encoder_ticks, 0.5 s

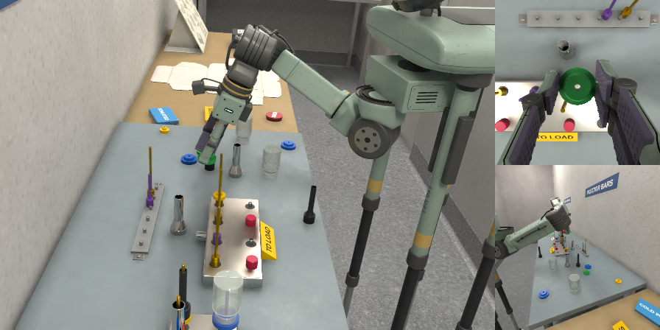R joints 45 114 -65 110 101 -101 -96, 683 104 201, 34 -8 -94, -24 -97 0, 37. Torso joints 606. Base. Camera 883 1099 715, -25 -85 -47, -97 24 7
2555,3346,1305,3304,3195,900,957,37,606,0,0,2048

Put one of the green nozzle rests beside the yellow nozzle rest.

2539,3352,1310,3329,3207,897,1001,28,606,0,0,2048
